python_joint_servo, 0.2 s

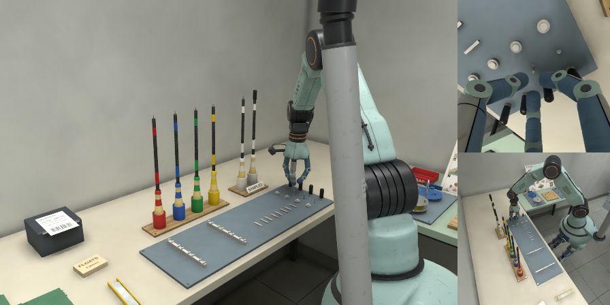R joints 37 28 100 10 44 23, 385 -302 60, 0 0 -100, 41 -91 0, 15, tips 0 -16 147, 14 8 147, -13 7 146. Torso joints 161. Base. Camera -342 762 603, 67 -67 -33, -71 -71 1
arm.servo_j([0.641, 0.487, 1.738, 0.166, 0.770, 0.397])
arm.gripper.move(0.015)
arm.move_thumb(0.000, -0.016, 0.147)
arm.move_index(0.014, 0.008, 0.147)
arm.move_middle(-0.013, 0.007, 0.146)
torso.move(0.161)
base.move(0.000, 0.000, 0.000)

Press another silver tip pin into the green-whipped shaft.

arm.servo_j([0.641, 0.487, 1.740, 0.166, 0.767, 0.397])
arm.gripper.move(0.016)
arm.move_middle(-0.014, 0.007, 0.146)
